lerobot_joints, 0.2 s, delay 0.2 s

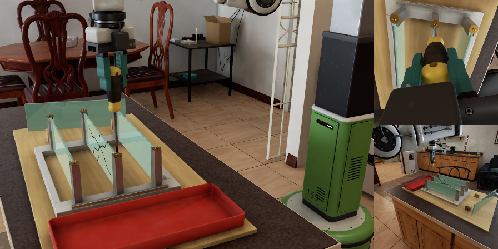R joints 16 100 -91 92 100 -88 -32, 869 237 311, 0 2 -100, 95 32 0, 31. Torso joints 564. Base. Camera 1110 1123 551, -40 -85 -35, -90 43 1
{"j1.pos": 15.5, "j2.pos": 99.6, "j3.pos": -90.9, "j4.pos": 92.0, "j5.pos": 99.9, "j6.pos": -87.9, "j7.pos": -32.3, "grip.pos": 33, "t1.pos": 564.1, "forward.pos": 0.0, "left.pos": 0.0, "turn_left.pos": 0.0}

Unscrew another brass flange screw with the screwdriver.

{"j1.pos": 15.5, "j2.pos": 102.6, "j3.pos": -94.3, "j4.pos": 92.7, "j5.pos": 101.9, "j6.pos": -84.5, "j7.pos": 20.3, "grip.pos": 23, "t1.pos": 565.1, "forward.pos": 0.1, "left.pos": 0.0, "turn_left.pos": 0.0}
